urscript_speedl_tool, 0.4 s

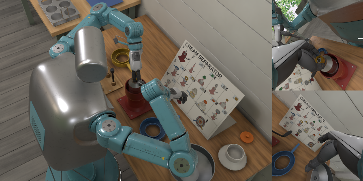R 136 1070 734, 0 100 0, 86 0 51, 96, tips 15 -12 123, 21 106 124, 4 106 125. L -16 1110 930, 0 100 0, -16 0 99, 30, tips 16 -24 124, 21 -69 125, 4 -70 125. Base. Camera 1333, -1 80 61, 100 1 0

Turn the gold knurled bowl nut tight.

speedl(in_tool([0.000, 0.000, 0.000, 0.00, 0.00, 0.00]), a=5) # right
rq_move(0) # right
set_thumb([0.000, 0.000, 0.000]) # right
set_index([0.000, 0.000, 0.000]) # right
set_middle([0.000, 0.000, 0.000]) # right
speedl(in_tool([-0.003, 0.004, 0.000, 0.00, 0.00, 1.97]), a=5) # left
rq_move(213) # left
set_thumb([0.000, 0.000, 0.000]) # left
set_index([0.000, 0.000, 0.000]) # left
set_middle([0.000, 0.000, 0.000]) # left
set_base([0.000, 0.000, 0.000])
